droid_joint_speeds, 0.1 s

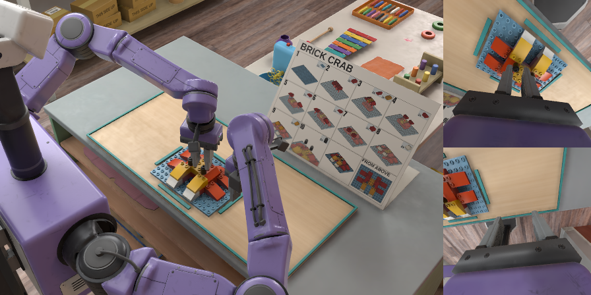R joints 101 66 101 120 -26 -133 -80, 412 -247 140, 0 0 -100, 11 -99 0, 60. L joints 123 8 67 91 97 90 -105, 446 -42 92, 0 0 -100, -50 87 0, 22. Torso joints 604. Base. Camera -111 -772 1004, 47 55 -68, 76 -65 0

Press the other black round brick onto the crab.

[0.01, -0.01, 0.00, -0.01, 0.01, -0.01, 0.01, 0.36, 0.39, 0.63, -0.15, 0.51, 0.10, 0.10, -0.25, 0.76, -0.004, 0.000, 0.000, 0.00]
